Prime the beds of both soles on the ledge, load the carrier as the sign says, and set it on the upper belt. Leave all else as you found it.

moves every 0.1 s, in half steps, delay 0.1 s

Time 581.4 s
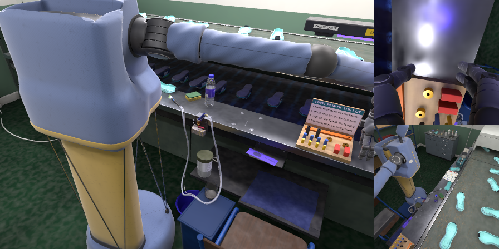C534 R719693486507600496456500410100t500438677i515560678m485560678e611574460

R492514511
hold
R495500502
hold
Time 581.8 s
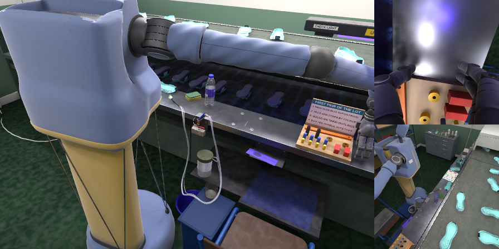C534 R719697490508600496456500410100t500438677i515560678m485560678e612576462

hold
hold
R494496499
R490496501
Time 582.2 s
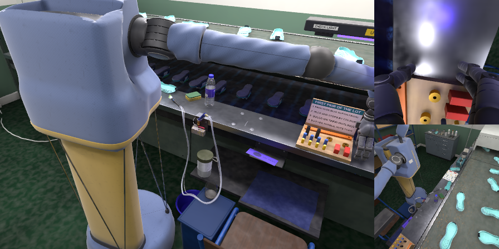C534 R719698490508600496456500410100t500438677i515560678m485560678e612576463

R488496505
R488496505
R485496506
R485496506
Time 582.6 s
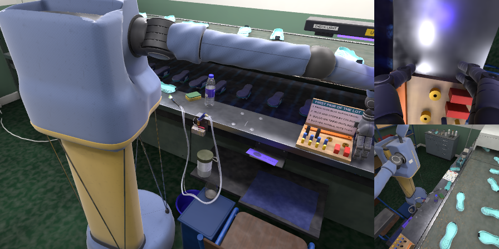C534 R717698491508600496456500410100t500438677i515560678m485560678e612575461

R486494504
R488496505
R487496507
R485496508
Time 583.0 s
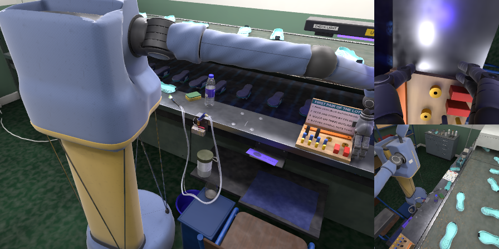C534 R715698492508600496455500410100t500438677i515560678m485560678e611574459

R485496508
R490496506
R494496503
Rm500500499
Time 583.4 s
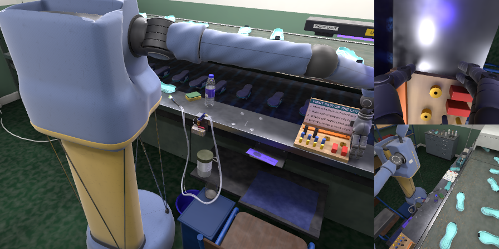C534 R713698493508600496456500410100t500438677i515560678m485561678e611573458

hold
R496496500t500500499
R493496501
R489496503
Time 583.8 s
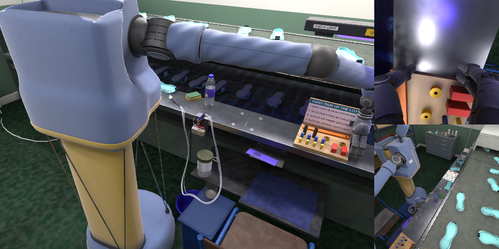C534 R713698493508600496456500410099t500438677i515560678m485561678e611573458

R482496508
R474494513
R467494519m500500501
R461496522t500499501
